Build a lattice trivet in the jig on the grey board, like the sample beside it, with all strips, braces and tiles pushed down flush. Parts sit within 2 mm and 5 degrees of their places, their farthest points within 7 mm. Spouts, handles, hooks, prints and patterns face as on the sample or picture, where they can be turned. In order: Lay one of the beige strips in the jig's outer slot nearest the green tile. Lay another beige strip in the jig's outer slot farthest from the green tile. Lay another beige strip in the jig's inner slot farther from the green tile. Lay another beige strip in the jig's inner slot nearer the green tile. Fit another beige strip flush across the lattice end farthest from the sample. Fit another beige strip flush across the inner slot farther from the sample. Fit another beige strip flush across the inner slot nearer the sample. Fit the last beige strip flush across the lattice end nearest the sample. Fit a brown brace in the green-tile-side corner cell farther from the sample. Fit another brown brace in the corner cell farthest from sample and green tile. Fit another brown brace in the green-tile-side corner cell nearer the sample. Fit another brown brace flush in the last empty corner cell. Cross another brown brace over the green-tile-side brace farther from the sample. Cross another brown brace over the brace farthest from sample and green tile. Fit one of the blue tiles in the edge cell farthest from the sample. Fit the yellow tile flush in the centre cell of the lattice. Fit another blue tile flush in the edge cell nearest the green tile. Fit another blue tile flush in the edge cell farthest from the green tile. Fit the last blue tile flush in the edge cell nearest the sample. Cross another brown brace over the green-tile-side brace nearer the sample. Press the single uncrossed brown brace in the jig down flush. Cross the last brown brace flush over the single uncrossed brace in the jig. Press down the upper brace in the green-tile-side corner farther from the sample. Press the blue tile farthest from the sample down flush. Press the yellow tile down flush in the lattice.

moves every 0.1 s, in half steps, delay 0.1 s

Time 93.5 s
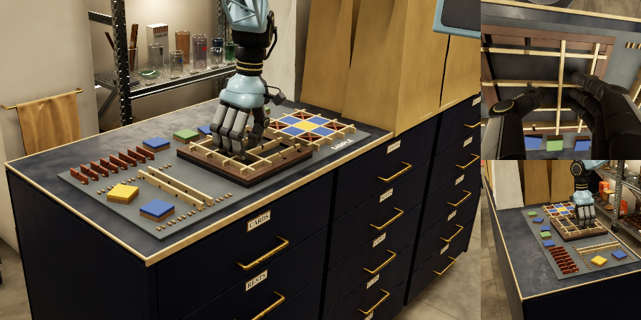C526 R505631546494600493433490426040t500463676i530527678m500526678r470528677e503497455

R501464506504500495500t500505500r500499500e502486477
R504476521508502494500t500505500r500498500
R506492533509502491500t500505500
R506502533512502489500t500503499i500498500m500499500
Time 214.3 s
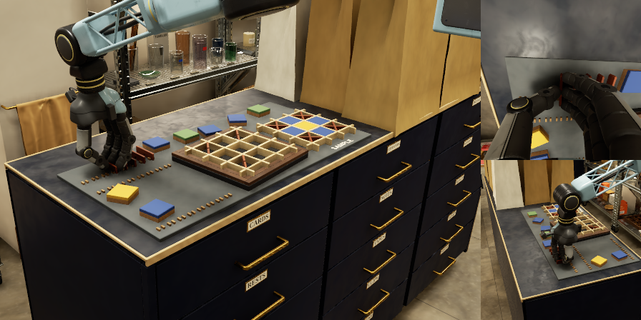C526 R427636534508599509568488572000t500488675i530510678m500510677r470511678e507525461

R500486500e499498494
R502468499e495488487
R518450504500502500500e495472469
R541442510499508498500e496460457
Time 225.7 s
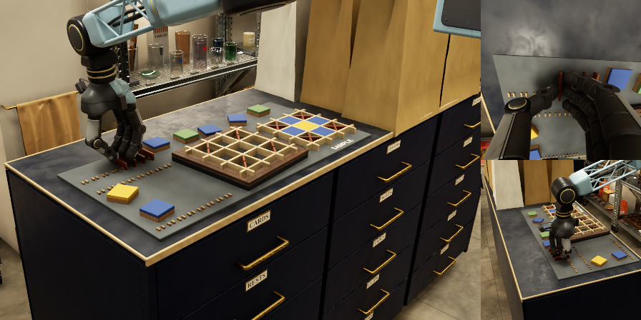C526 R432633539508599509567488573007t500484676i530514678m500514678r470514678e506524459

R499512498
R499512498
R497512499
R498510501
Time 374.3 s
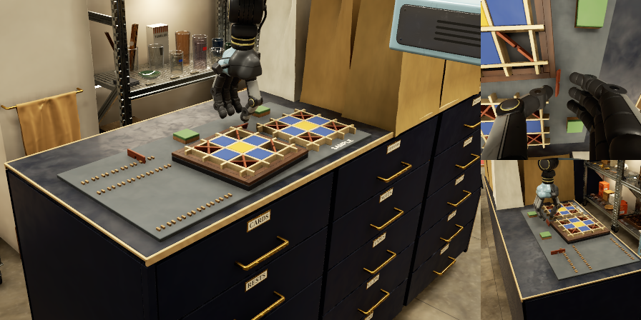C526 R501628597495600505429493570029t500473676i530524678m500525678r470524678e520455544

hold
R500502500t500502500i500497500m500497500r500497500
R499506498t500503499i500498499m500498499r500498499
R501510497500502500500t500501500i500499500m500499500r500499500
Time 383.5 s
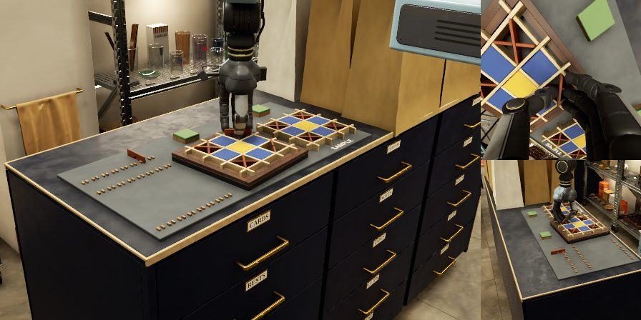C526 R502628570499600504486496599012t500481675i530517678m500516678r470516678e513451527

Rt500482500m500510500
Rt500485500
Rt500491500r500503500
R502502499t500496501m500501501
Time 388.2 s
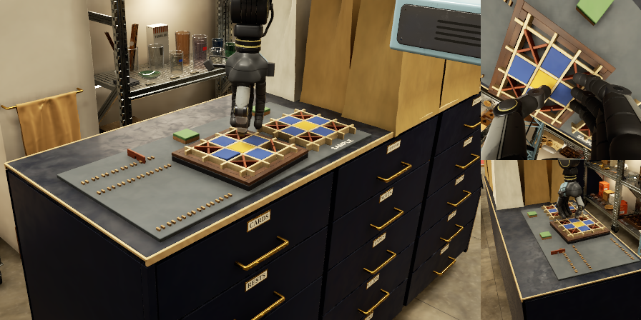C526 R507623560498600493526507596036t500469676i530529678m500529678r470529678e515445525

R520496486500560500500e500492491
R520498483500560500500
R520500483500560500500
R520502486500558500500
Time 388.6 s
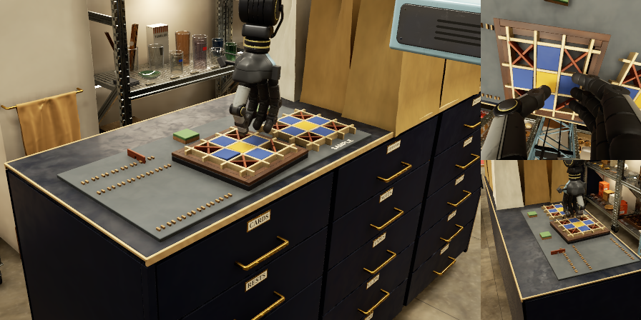C526 R511622557495600495564507576036t500469676i530528678m500529678r470528678e515443523

R520502486498558501500
R520500486498560501500e507494505
R521500485500560500500
R519500484500558500500
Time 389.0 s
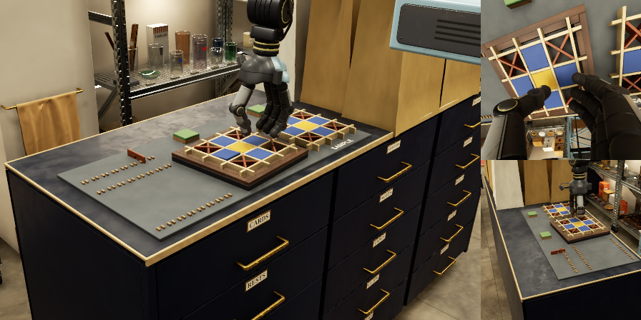C526 R515622554493600497590507543036t500469676i530528678m500529678r470528678e517442525

R517500485500552500500
R515500490500542500500
R512500492500530500500
R506500495
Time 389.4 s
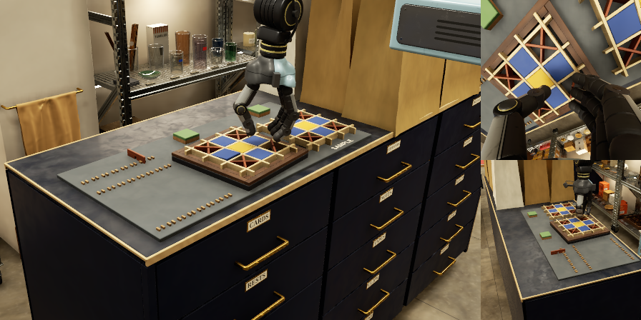C526 R518622552493600499599507515036t500469676i530528678m500529678r470528678e518441525

hold
hold
R497506499
R497512499
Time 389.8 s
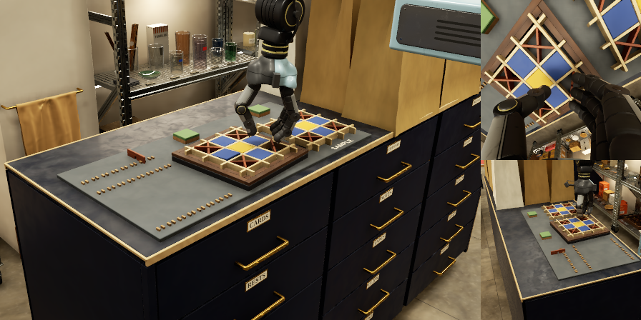C526 R518622552493600500599507511036t500469676i530528678m500529678r470528678e518440525

R497516499
R498516501
R498512501
R500508500
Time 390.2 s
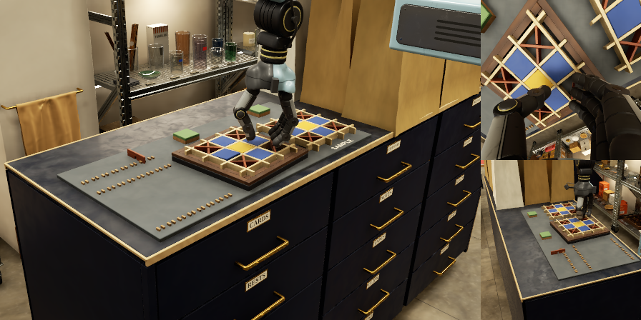C526 R517626551493600499599507512036t500469676i530528678m500529678r470528678e516444525

R500504500
R502504499
R500504500
R501504502
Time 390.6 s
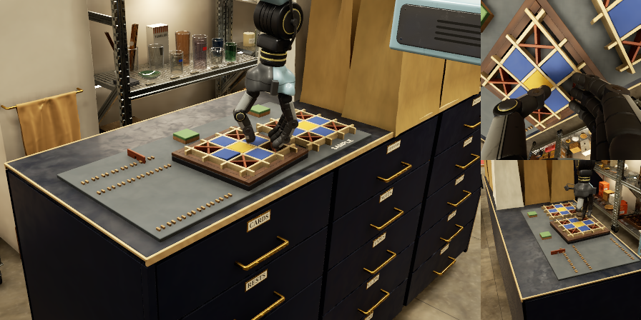C526 R517627551493600500599507511036t500469676i530528678m500529678r470528678e515445524

R501504502
R502506499
R500506500
R500508500
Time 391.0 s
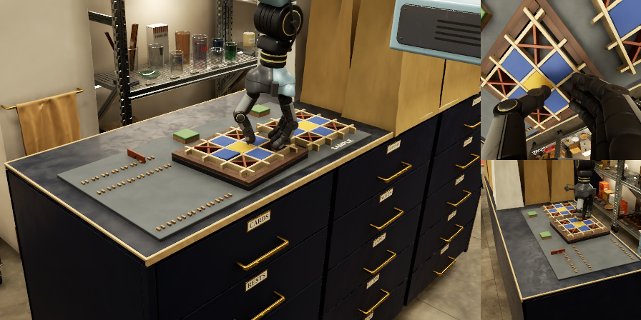C526 R517627552493600500599507512036t500469676i530527678m500528678r470528678e514446524

R500512500i500502500
R500514500
R499516498i500501500
R499520498
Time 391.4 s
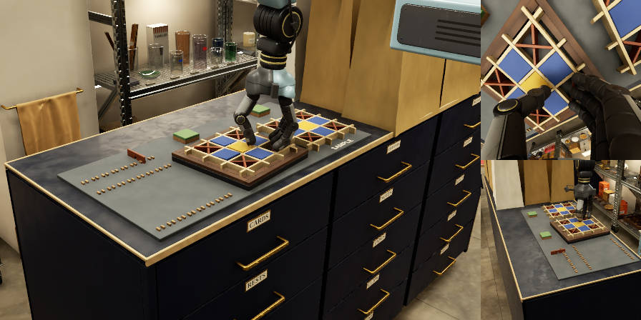C526 R518628552494600500599506512034t500469676i530527677m500527677r470526677e514447525

Ri500501501r500502501
R495518498499502503500r500503502
Ri500503502m500504502r500504502
Rr500505502
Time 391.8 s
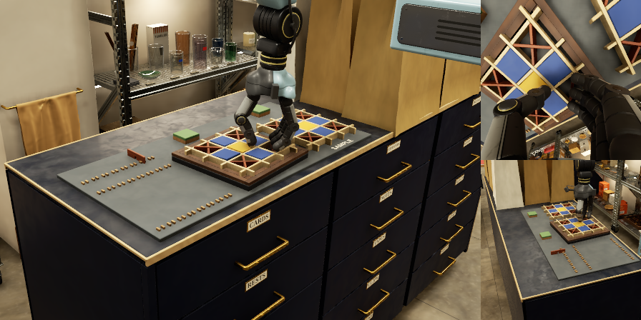C526 R518628552494600500599506511033t500469676i530526677m500526677r470526677e514447526

Ri500504502m500505502r500505503
Rr500505503
R495514498t500501500i500502502m500502502r500503502
R493496499499498503500t500505500i500497501m500497501r500498501e498498492
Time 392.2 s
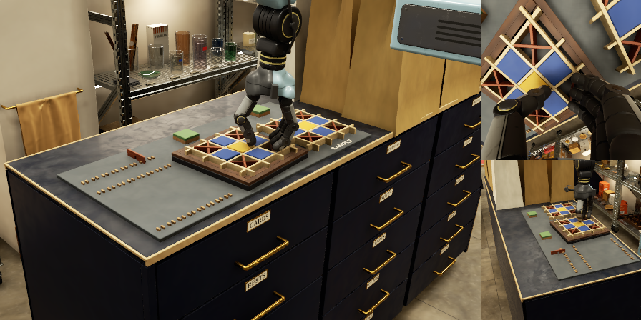C526 R518628552494600500599506511034t500469676i530527677m500526677r470526677e515447526

R486478498499496503500t500508500i500493501m500493501r500494501e512476496
R462474497498492501500t500510500i500495500m500495500r500490500e513474495
R442478496500486500500t500505500i500494500m500495500r500495500e493486468
R426490495501482497500t500505500i500495500m500495500r500495500e467508436
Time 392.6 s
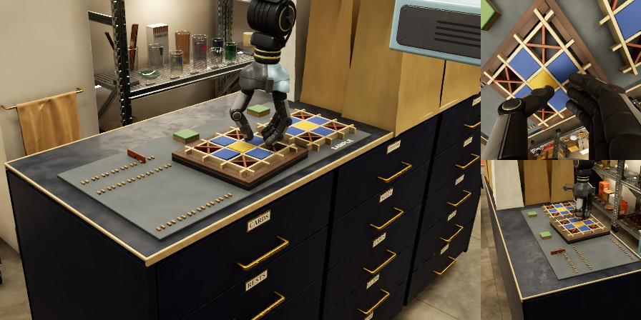C526 R513625551494600499599506515021t500477676i530522678m500522678r470520678e516443525

R410496492502478495500t500502499i500497499m500498499r500499499e452524410
R396500490502474495500t500509497i500495498m500495498r500495498e447536397
R385500491503470496500t500499500i500499500m500499500r500501500e450546393
R378500490503468496500t500504499i500497500m500497500r500498500e457550403
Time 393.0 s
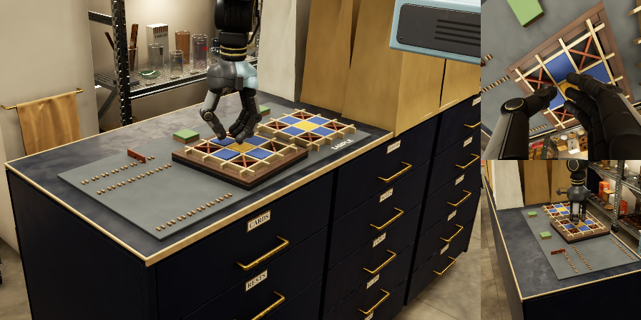C526 R491624550498600499594502534011t500483674i530517677m500517677r470516677e505450503

R371500489504466494500t500508497i500495499m500495499r500496499e465550422
R369498490504466494500t500498501i500501500m500501500r500501500e468554433
R370500492504466495500t500502500i500499500m500499500r500499500e472560440
R371502489505466497500t500495502i500503501m500503501r500502501
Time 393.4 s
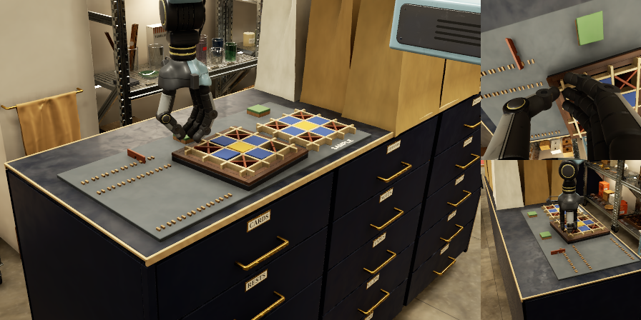C526 R465624548503600501583497556008t500484674i530515677m500515677r470516677e498462488

R380504489505468497500t500497502r500501501
R393510492504472498500
R421522495504478498500t500498501
R453534497503486501500
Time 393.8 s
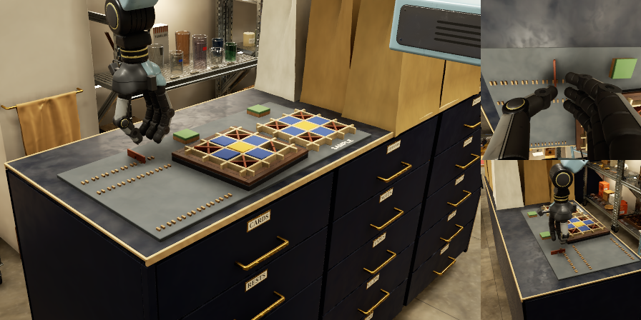C526 R443626547505600504570493571012t500481676i530517678m500517678r470517678e494475482

R480530497501494502500
hold
hold
R503500501
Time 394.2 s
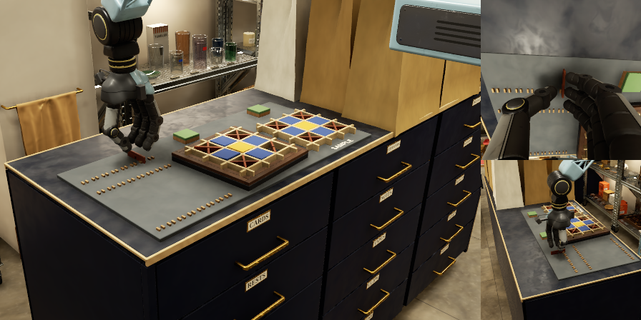C526 R440630546505600505568493573013t500481676i530517678m500517678r470517678e493479483

hold
hold
R501500502
R502504504
R503508505
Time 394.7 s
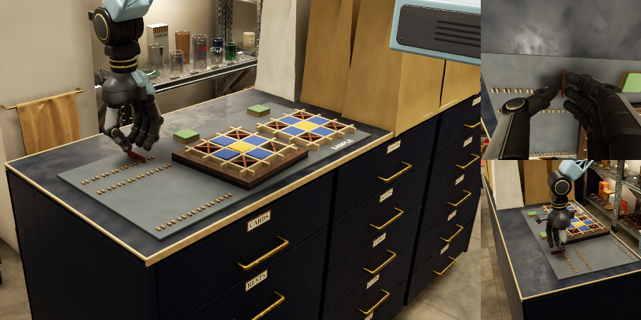C526 R440630546505600505568493573013t500481676i530517678m500517678r470517678e493479483

R504510507
R502510508
R502512504
R501512502
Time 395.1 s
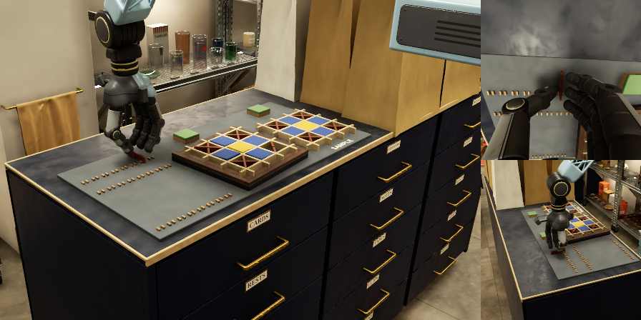C526 R441632548505600505568493573013t500481676i530517678m500517678r470517678e493481484

R500512500
R498510501
R500512500
R500512500
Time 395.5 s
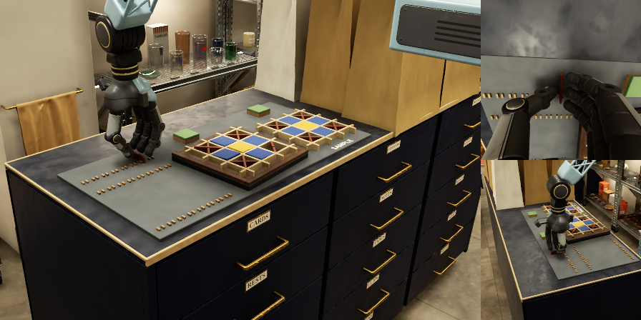C526 R441635548505600505568493573013t500481676i530517678m500517678r470517678e493483485

R502512499
R500512500
hold
hold
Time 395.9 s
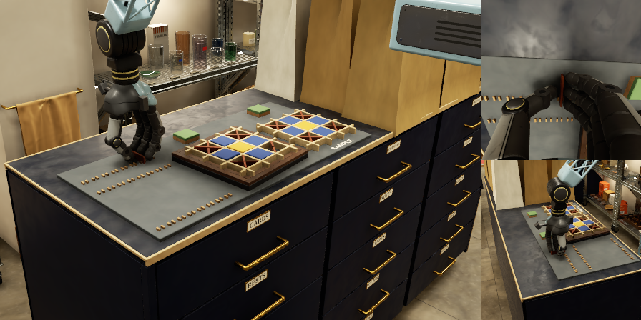C526 R441637548505600505568493573012t500481676i530517678m500517678r470517678e492484485

R500500500
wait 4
Rt500499500
R501498502
R501496502
hold
R502498499
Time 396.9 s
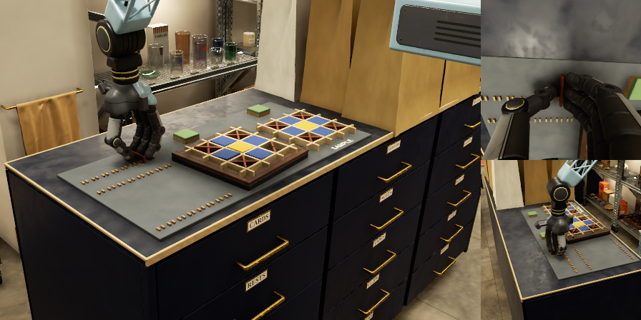C526 R441636548505600505568493573013t500481676i530517678m500517678r470517678e492484485

hold
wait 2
Rt500503500i500497500m500497500r500497500
Rt500504500i500496500m500496500r500496500
Rt500504500i500495500r500496500
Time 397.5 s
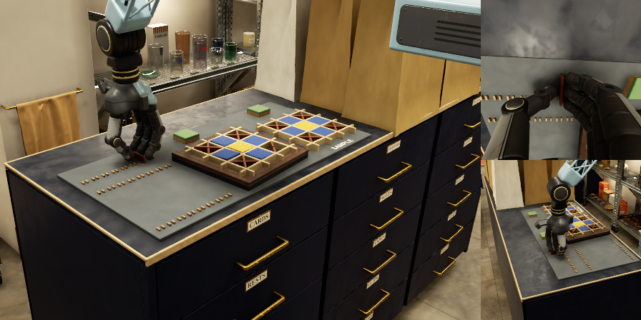C526 R441636548505600505568493573011t500482676i530516678m500516678r470516678e492484485

Rt500504500i500495500m500496500r500496500
Rt500504500i500495500m500496500r500496500
Rt500504500i500495500m500496500r500495500
Rt500499500i500500499m500496500r500501500
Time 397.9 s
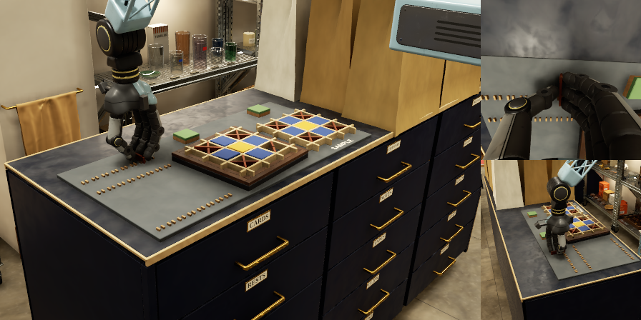C526 R441636548505600505568493573003t500485676i530511678m500511678r470512678e492484485

Rt500504498i500498499m500499499r500498499
Rt500513494i500494497m500495497r500494497
Rt500521490i500490496m500492496r500489496
Rt500521490i500489496m500490496r500489495
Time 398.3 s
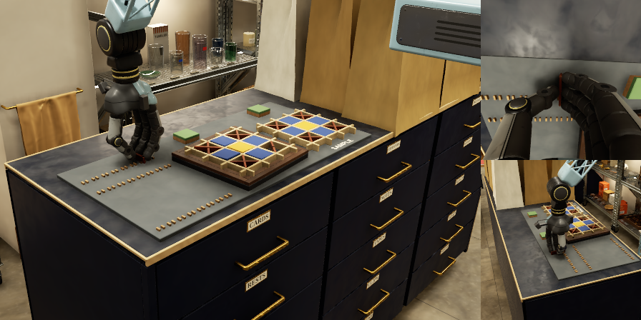C526 R441636548505600505568493573000t500487675i530510678m500510677r470511678e492484485

Rr500488495
R500490500i500489495
R500474500
R512456501500498500500
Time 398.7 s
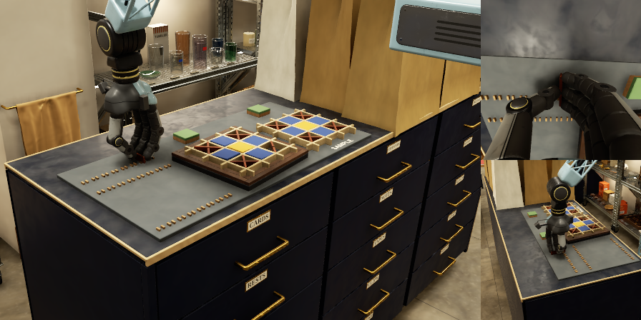C526 R441635548505600505568493573000t500488675i530510678m500510678r470511678e493482485

R532444502499492498500
R564448506499484498500
R594466508496472497500
R617484510495466496500
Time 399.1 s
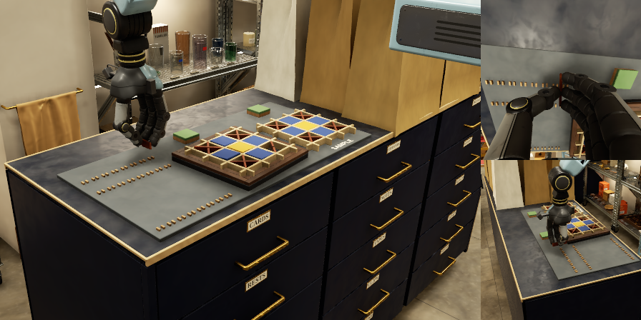C526 R450625548505600505562493578000t500488675i530510678m500510677r470511678e496467487

R624494511495462496500
R626498510497462495500
R626500510497462495500
R627500507496462493500
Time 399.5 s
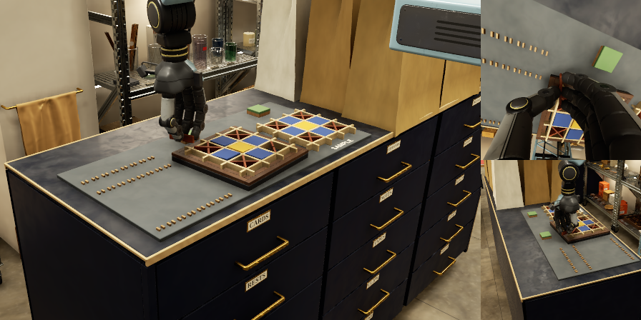C526 R475624550506600504539494592000t500488675i530510678m500510677r470511678e503454499

R626500510496462493500
R625500508496462493500
R625502508498462492500
R618502507499464494500
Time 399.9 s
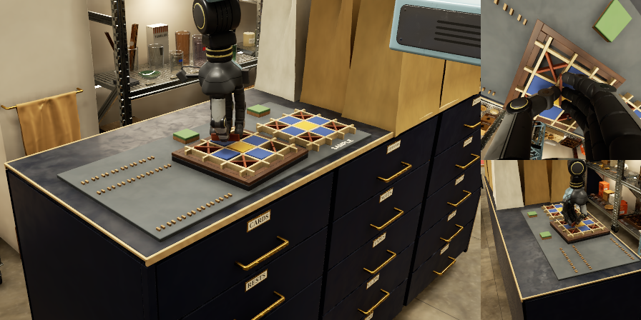C526 R501624551508600504512495599000t500488675i530510678m500510677r470511678e511445514

R606500506499468494500
R584502507498476496500
R558510504498484496500
R532512502499492498500
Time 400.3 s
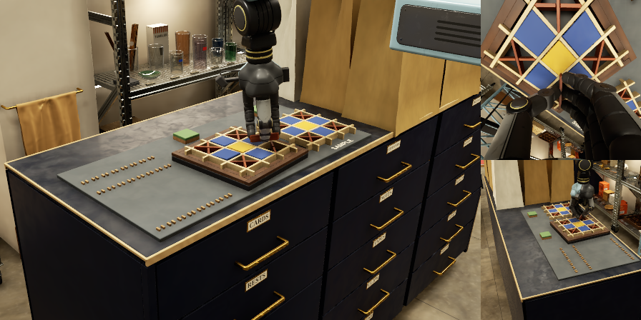C526 R519624552510599506492495600000t500488675i530510678m500510677r470511678e517442524

R513508500
hold
hold
R500500500
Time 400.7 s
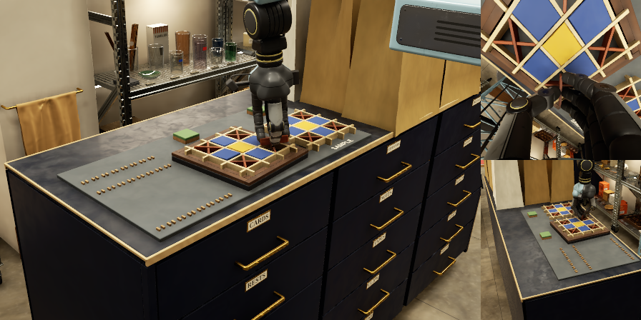C526 R523626552511599506489496599000t500488675i530510678m500510677r470511678e518443528

R502504499499502498500
R503506501501504497500
R500508500
R500508500
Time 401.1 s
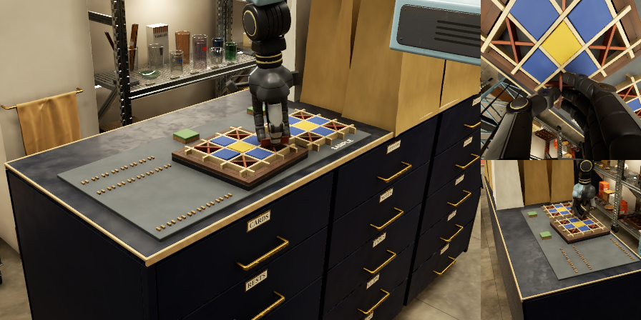C526 R524627552512599506490496599000t500488675i530510678m500510677r470511678e517444527

R498504501499500498500
R496502502
R496500500501500502500
R497502499500500504500t500518491i500489496m500489495
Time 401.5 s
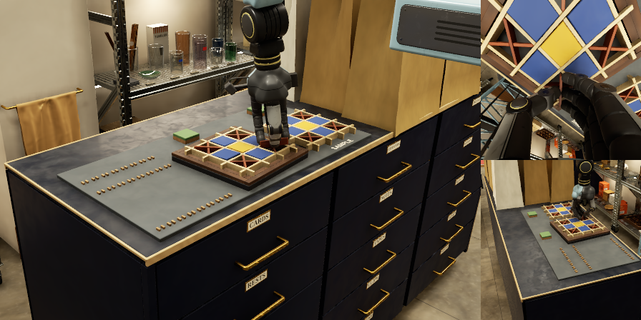C526 R523628552512599505490496599000t500488675i530509677m500510677r470511678e516445526

R500502500498500510500
R505502502498500514500
R507502501499500516500
R507502501498500514500
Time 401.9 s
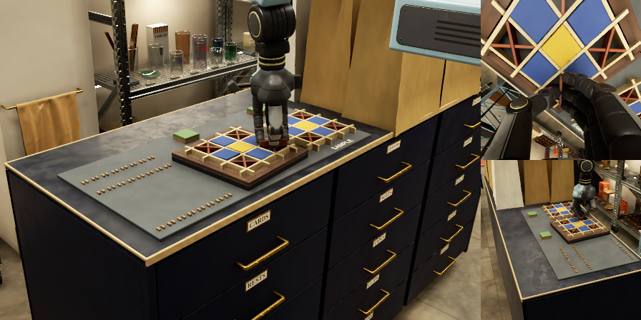C526 R523628552505600505491495599000t500488675i530510678m500510677r470511678e521444535

R504502500498500510500
R503504501
hold
R502506499
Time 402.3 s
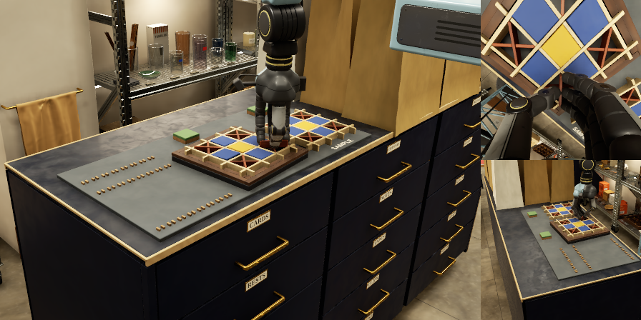C526 R524628552500600505491495599000t500488675i530510678m500510677r470510678e529443546

hold
R503506501
hold
hold
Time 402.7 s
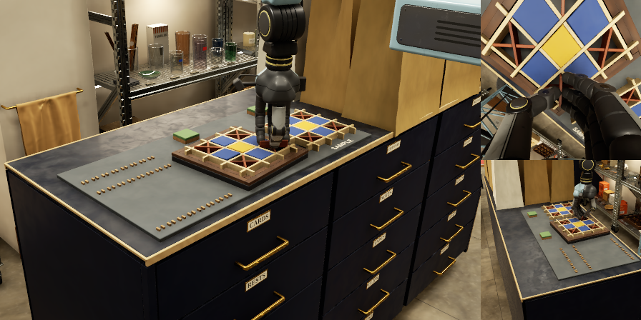C526 R524628552500600504491496599000t500488675i530510678m500510677r470511678e529443546

R503504501t500509496i500494498m500495498r500494498
Rt500499500i500499500m500499500r500499500
Ri500501500m500501500r500501500
R502500499
R502490499t500499500i500501500m500501500r500501500
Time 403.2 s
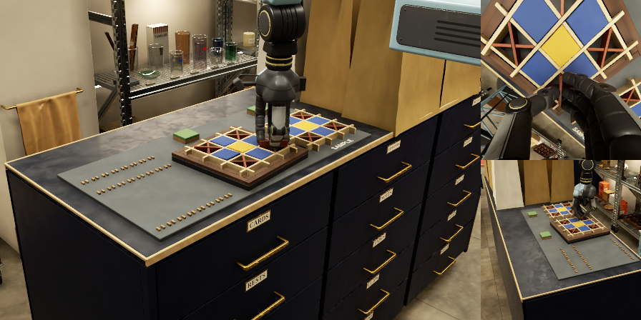C526 R524628552499600504491496599002t500486675i530511679m500511678r470511678e529443546

R502478499t500499500i500501500m500501500r500501500
R501468497497500499500t500495500i500505500m500505500r500505500
R501468493495500498500t500491501i500510500m500509500r500509500
R503480483491498500500t500488501i500512500m500511500r500511500
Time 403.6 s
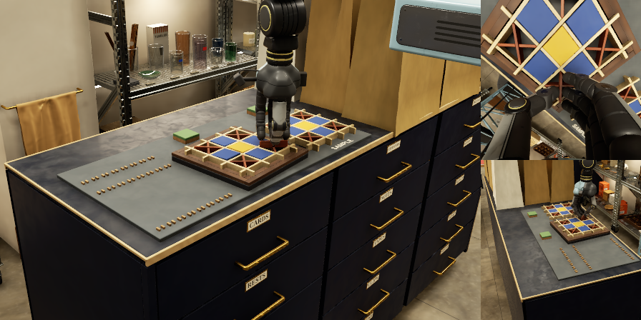C526 R524624552500600503491497600008t500484675i530514678m500514678r470515678e531438544

R503492471488498499500t500487500i500512499m500512500r500511500
R504500473487498497500t500491500i500508500r500508500
R500502478487498497500t500495500i500505500
R499504489491498500500
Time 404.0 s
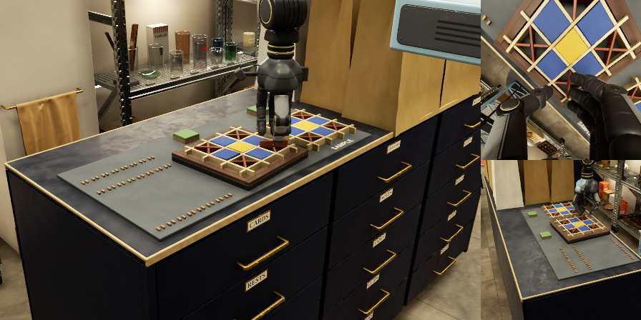C526 R524622547501600496490504599033t500471676i530527678m500527678r470527678e533437545

R501506497
R503506501
R499504498
R499504498
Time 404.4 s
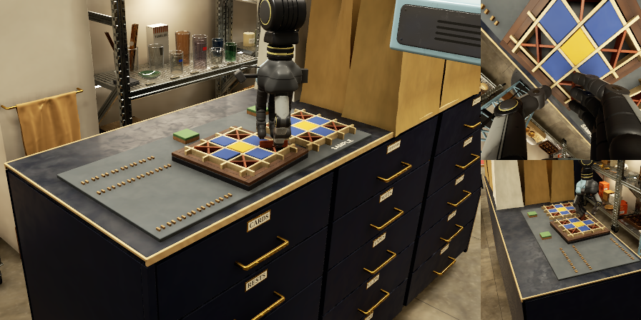C526 R525623546501600493489507599035t500470676i530528678m500528678r470528678e534438547

R500504500
R501504502
R500504500
R500506500
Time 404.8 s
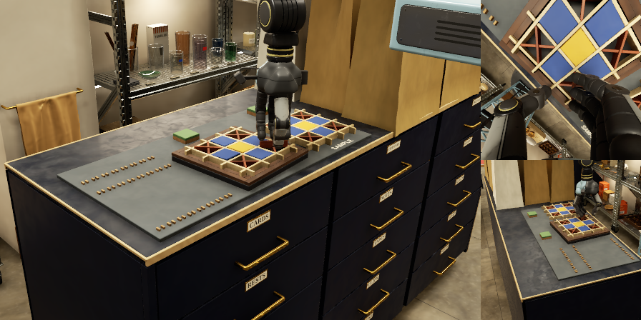C526 R524624546501600493489507599035t500470676i530528678m500528678r470528678e534439548

R500508500
R500510500
R502510499
R502512499
